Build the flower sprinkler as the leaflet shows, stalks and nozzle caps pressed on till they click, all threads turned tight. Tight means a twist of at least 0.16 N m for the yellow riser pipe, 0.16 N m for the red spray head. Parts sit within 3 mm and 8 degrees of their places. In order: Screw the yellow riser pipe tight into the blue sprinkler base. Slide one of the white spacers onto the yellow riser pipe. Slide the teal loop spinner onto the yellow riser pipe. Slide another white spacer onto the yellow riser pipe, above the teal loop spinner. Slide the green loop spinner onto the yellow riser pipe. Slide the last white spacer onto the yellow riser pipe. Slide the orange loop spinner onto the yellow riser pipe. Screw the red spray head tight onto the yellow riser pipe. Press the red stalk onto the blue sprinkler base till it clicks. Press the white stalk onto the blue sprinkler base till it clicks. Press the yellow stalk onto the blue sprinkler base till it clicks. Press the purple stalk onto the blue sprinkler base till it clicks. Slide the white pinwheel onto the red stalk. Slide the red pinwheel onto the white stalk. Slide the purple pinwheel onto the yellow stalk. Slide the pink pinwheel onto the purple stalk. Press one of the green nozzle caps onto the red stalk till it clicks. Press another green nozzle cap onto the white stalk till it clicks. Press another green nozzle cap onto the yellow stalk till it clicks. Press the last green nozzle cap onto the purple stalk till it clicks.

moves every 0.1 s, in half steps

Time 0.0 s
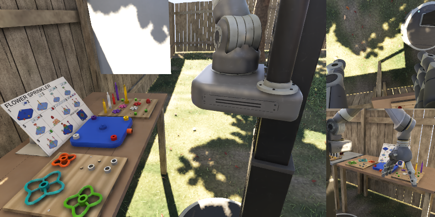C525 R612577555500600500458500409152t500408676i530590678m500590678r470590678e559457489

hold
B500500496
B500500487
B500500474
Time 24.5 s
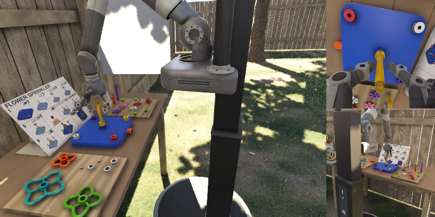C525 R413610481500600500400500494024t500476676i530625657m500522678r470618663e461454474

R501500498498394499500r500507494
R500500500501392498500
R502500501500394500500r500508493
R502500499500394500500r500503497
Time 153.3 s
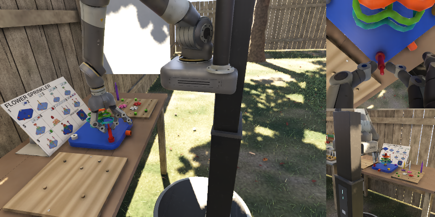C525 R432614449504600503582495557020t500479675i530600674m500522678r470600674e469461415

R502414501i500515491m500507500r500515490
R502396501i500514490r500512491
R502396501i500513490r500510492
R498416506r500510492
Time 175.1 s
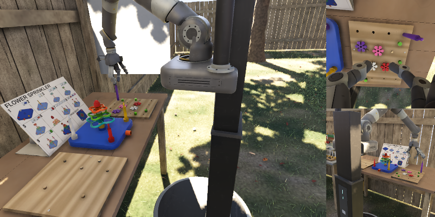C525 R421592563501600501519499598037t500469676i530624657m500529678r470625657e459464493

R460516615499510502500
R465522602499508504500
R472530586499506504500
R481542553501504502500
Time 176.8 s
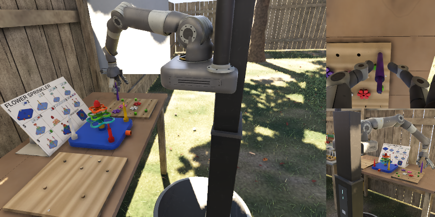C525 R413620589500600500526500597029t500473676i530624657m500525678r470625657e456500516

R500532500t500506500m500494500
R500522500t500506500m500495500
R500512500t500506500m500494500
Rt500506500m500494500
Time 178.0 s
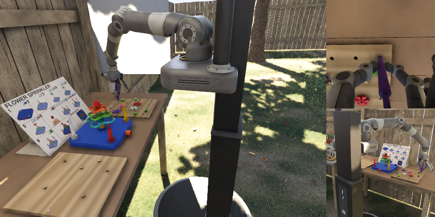C525 R413626589500600500526500597010t500483675i530612667m500516678r470612667e455504517

R501486498i500492505r500492505
R499470498i500492505r500492505
R496450491500502500500i500492505r500492505
R492438475i500492504r500493504
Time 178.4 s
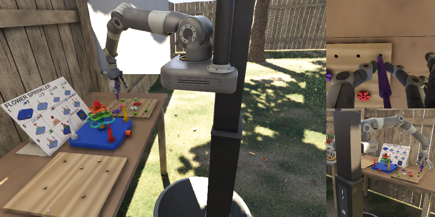C525 R413620588500600500526500596010t500483675i530602673m500516678r470602673e455498515

R487438442500506500500
R479446411501508498500e478430423
R475460389501510498500i500497501e475438410
R471472380501512498500
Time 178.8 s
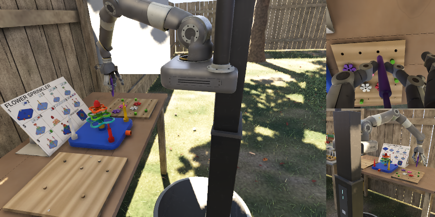C525 R409609573500600501531499595010t500483675i530597675m500516678r470598675e451483500

R473482379501512498500
R472488376501510498500
R472494376501510498500
R470498377501512498500
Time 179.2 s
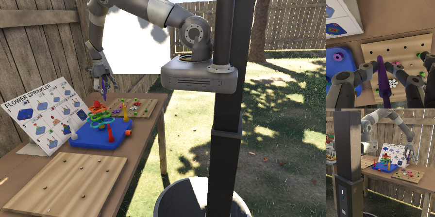C525 R402605543500600502540498592010t500483675i530595676m500516678r470598675e449474479

R471504378501512498500
R473512380501510498500
R474520391501510498500
R479524411501508498500
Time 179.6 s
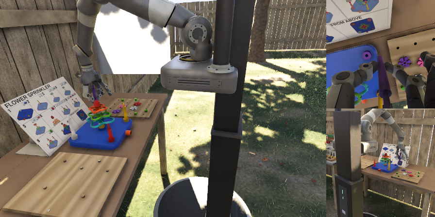C525 R396607516502600503548496588010t500483675i530595676m500516678r470598675e447473461

R487526442500504500500
R495524472
R498514491498502499500
hold
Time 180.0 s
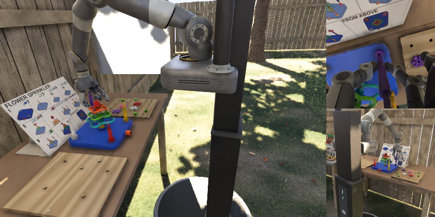C525 R394612508502600503550496586010t500483675i530595676m500516678r470598675e445476456

hold
hold
R498500499502500499500
R497504497505500495500
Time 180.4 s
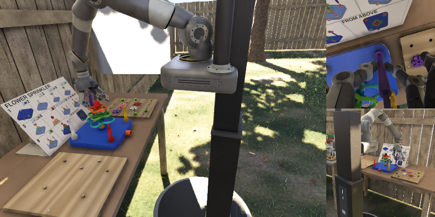C525 R394612508503600504551495586010t500483675i530595676m500516678r470598675e445476456

R497504495505500495500
R499504498
R499506502
R499510502
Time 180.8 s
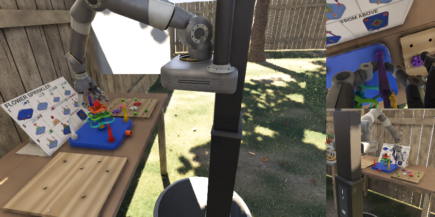C525 R393614508505600506550492586010t500483675i530595676m500516678r470598675e444479453

R500512500
R501512498
R500510500
R499510502
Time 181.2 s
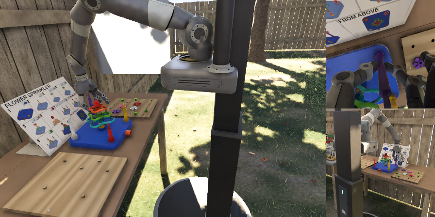C525 R393616508505600506550492586010t500483675i530595676m500516678r470598675e444480454

R500510500
R500510500
R500510500
R500514500
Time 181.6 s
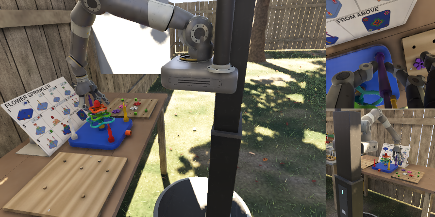C525 R393617508505600506550492586010t500484675i530595676m500516678r470598675e443481454

R500518500
R502522501t500525488m500458475r500499500
R502526501t500526487m500459476
R502530499501500498500
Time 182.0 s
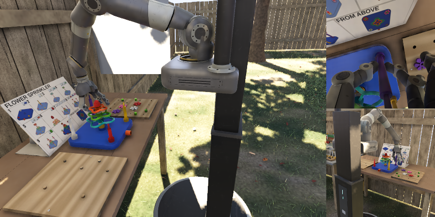C525 R393618507504600506550492586009t500484674i530595676m500517677r470597676e443482454

R498502501500500500500r500498501
hold
hold
hold
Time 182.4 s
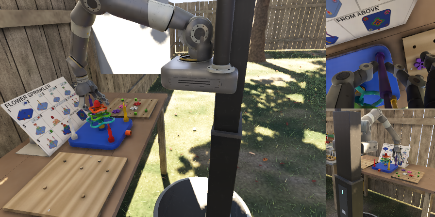C525 R393618507504600506550492586010t500484674i530595676m500517677r470595676e443482454

hold
hold
R499500502
R499496502
hold
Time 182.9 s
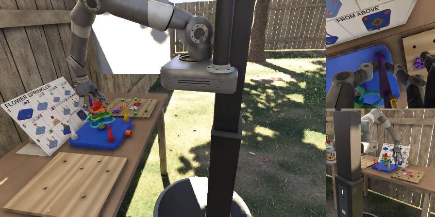C525 R394618507505600506550492586010t500484675i530595676m500517677r470595676e443481454

hold
R499496502501500498500t500521490m500464481
Rt500510498i500505498m500477491r500504498
Rt500483508i500514493m500507505r500514492
Rt500448508i500520489m500549507r500522486
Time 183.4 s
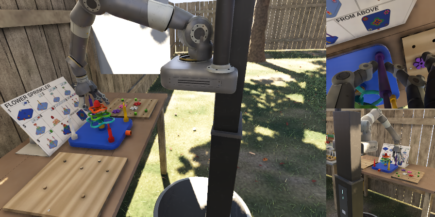C525 R394617508505600506550492586013t500481677i530600674m500517679r470600674e443481454

Rt500434502i500520486m500562503r500522485
Rt500444496i500515489m500549498r500517487
Rt500463492i500511491m500535492r500509493
Rr500505496
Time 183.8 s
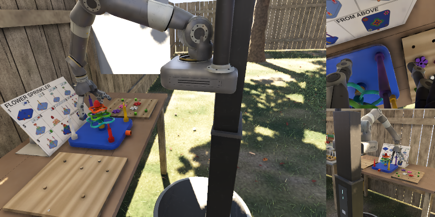C525 R393617508505600506550492586139t500417680i530622659m500579682r470623658e443482454

Rt500490496
Rt500500498m500499499
R500498500t500510498m500489499
R500492500
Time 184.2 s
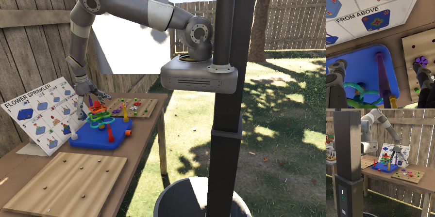C525 R393617508505600506550492586148t500413677i530624657m500584679r470625657e443481454

R500484500t500509499m500490499
R500478500t500508500m500489500
R500472500t500507500m500488500
R500466500t500507499m500488500
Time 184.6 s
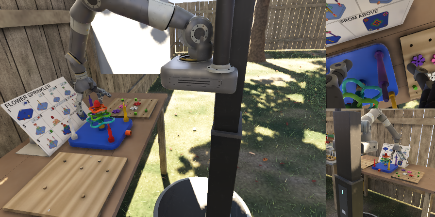C525 R393612508505600506550492586122t500424677i530624657m500570678r470625657e445478453

R500456500t500507499m500488500
R500448500t500507499m500488500
R502446501t500508500m500488500
R502448501t500508500m500488500
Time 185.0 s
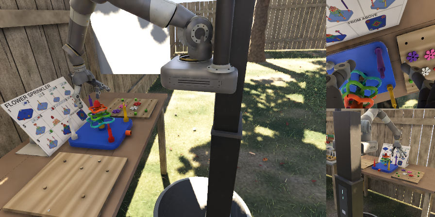C525 R394602508505600506550492586100t500432676i530624657m500555678r470625657e448471452

R500452500t500509500m500488495
R500460500t500510500m500488489
R500468500t500510500m500486483
R503474503500500500500t500510500m500489487
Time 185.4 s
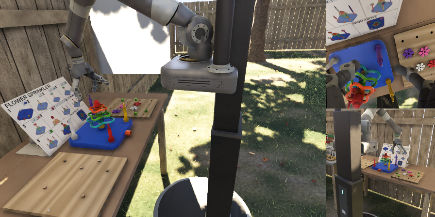C525 R394592508505600506550492586072t500442676i530624657m500538667r470625657e451466451

R510480509500502500500t500509499m500489493
R519484514t500512492m500497498
R526486520498504501500t500512488m500495500
R533490524498506501500t500513484m500497500
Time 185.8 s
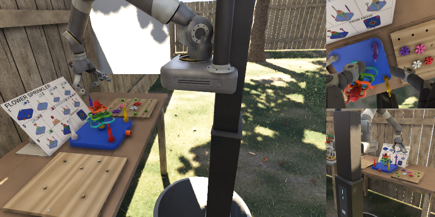C525 R397588510505600506552493585049t500457670i530624657m500529660r470625657e454462452

R541494530500508500500t500512488
R545494531500508500500t500509493
R549498534498510501500t500506498
R550502537498510501500t500495505i500499501m500496499r500499501
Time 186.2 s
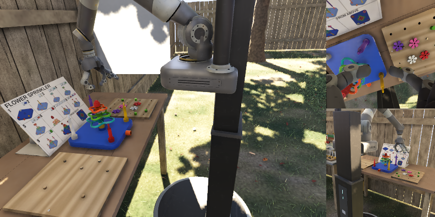C525 R407587517504600505558494582034t500469657i530624657m500527660r470625657e457458456

R549506534498508501500t500500503i500495505m500488495r500494505
R549508534499508502500t500503500i500500499m500501500r500500501
R549510534499510502500i500501499r500501499
R549514534498510499500i500503497
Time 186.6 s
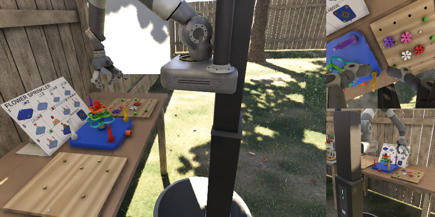C525 R418589525503600503563496577031t500470659i530623658m500524659r470623658e459455462

R547516534498508499500
R547520532499508502500
R545522531499508502500
R545524533499508502500
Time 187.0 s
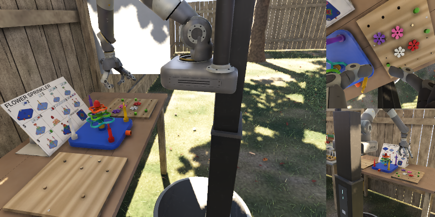C525 R428593532502600502568497573032t500471658i530624657m500527660r470624657e459455469

R543528533499508502500
R542532528500508500500
R541536526500508500500
R539540525499508502500
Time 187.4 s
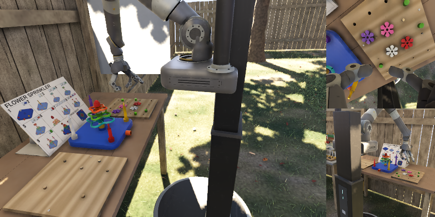C525 R437600538502600501572498569032t500471658i530625657m500527660r470624657e459457477

R533544524499506502500
R531548523499504502500
R526552520499504502500
R522552517500504500500
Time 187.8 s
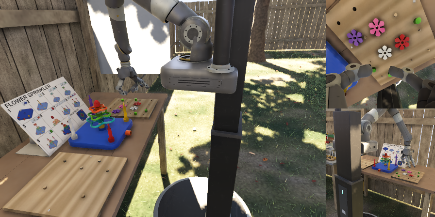C525 R445612544500600500575500566032t500471658i530625657m500527660r470624657e458463487

R516552511500504500500
R512550508
R509544505
R505536504
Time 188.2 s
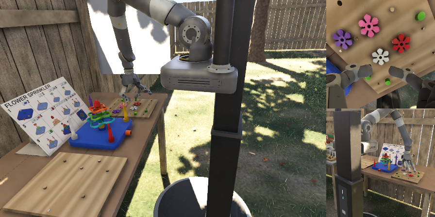C525 R448623546500600500576500565032t500471658i530625657m500527660r470624657e456470494

R504530501500502500500
R500522500
R500516500
R500508500
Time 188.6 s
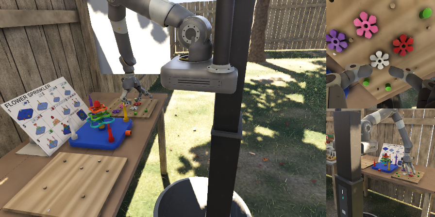C525 R448628546501600500577500564032t500471658i530625657m500527660r470624657e455474497

R500504500
hold
hold
hold
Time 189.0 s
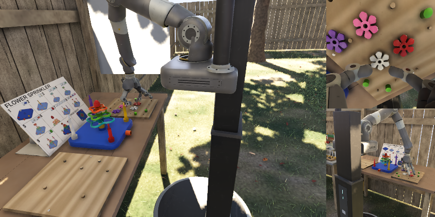C525 R448629546500600500577500564032t500471658i530625657m500527660r470624657e455474497

R500512500t500506499m500495500
R500528500
R500532500t500505500m500495500
R500528500t500503500m500495500
